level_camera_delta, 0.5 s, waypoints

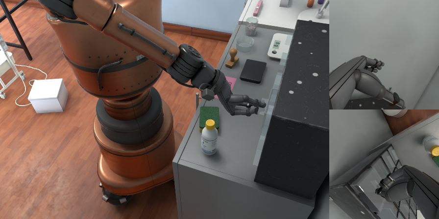R 190 578 510, 98 0 -22, 0 100 0, 0, tips 13 33 104, 17 42 104, 5 43 105, -11 43 102. L 318 286 788, -42 13 -90, -87 21 44, 81, tips 13 10 103, 18 -89 104, 3 -89 105, -11 -90 102. Camera 839, -6 74 67, 100 8 0

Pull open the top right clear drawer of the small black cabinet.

R432501530500502500500t506536477i500482490m499488493r501494497 L499499500
